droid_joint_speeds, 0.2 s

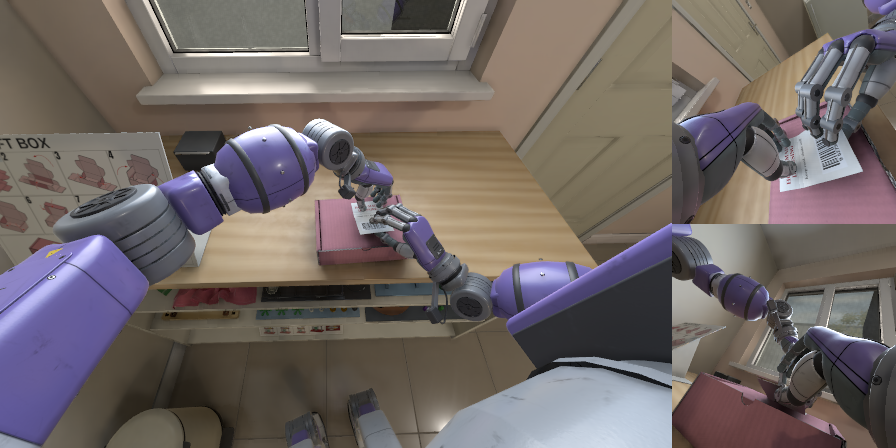R joints 12 69 -57 111 -115 -59 164, 366 -199 968, 79 49 -36, 38 8 92, 24, tips 10 25 125, 21 64 125, 3 63 125, -12 64 122. L joints 83 -3 -84 68 76 -51 -19, 446 -220 946, 5 0 -100, -9 100 -1, 24, tips 16 -27 125, 22 -67 125, 4 -67 125, -12 -67 122. Torso joints 504. Base. Head -18 54. Camera 111 -22 1389, 56 -18 -81, -31 -95 0

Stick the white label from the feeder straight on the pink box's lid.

[-0.13, 0.06, -0.03, 0.13, 0.00, -0.10, -0.12, 0.80, 0.010, 0.008, -0.004, 0.000, 0.000, 0.000, 0.000, 0.000, 0.000, 0.000, 0.000, 0.000, 0.00, 0.00, 0.00, -0.01, 0.01, 0.00, -0.01, 0.71, 0.000, 0.000, 0.000, 0.000, 0.000, 0.000, 0.000, 0.000, 0.000, 0.000, 0.000, 0.000, 0.000, 0.000, 0.000, 0.00, 0.00, 0.00]
